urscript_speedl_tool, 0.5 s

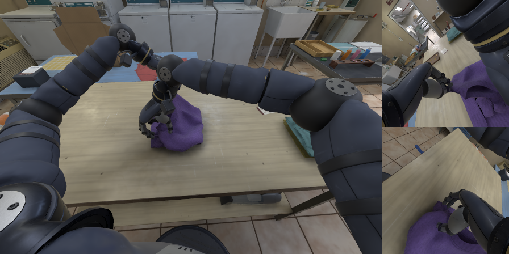R -105 380 316, 21 98 2, -97 21 -9, 49, tips 15 15 124, 24 79 125, 6 79 125, -10 40 66, -22 39 60. L -66 312 469, 15 99 1, -98 15 -9, 0, tips 14 -41 125, 26 -47 125, 5 -51 125, -10 -43 56, -22 -42 51. Base. Head 18 48. Camera 1307, 0 74 67, 100 0 0

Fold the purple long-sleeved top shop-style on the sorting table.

speedl(in_tool([-0.004, 0.000, -0.009, -0.02, 0.02, 0.00]), a=5) # right
rq_move(123) # right
set_thumb([0.000, 0.000, 0.000]) # right
set_index([0.000, 0.000, 0.000]) # right
set_middle([0.000, 0.000, 0.000]) # right
set_ring([0.000, 0.000, 0.000]) # right
set_little([0.000, 0.000, 0.000]) # right
speedl(in_tool([0.002, -0.021, -0.014, -0.02, 0.00, 0.00]), a=5) # left
rq_move(255) # left
set_thumb([0.000, 0.000, 0.000]) # left
set_index([0.000, 0.000, 0.000]) # left
set_middle([0.000, 0.000, 0.000]) # left
set_ring([0.000, 0.000, 0.000]) # left
set_little([0.000, 0.000, 0.000]) # left
set_base([0.000, 0.000, 0.000])
set_head([0.00, 0.00])
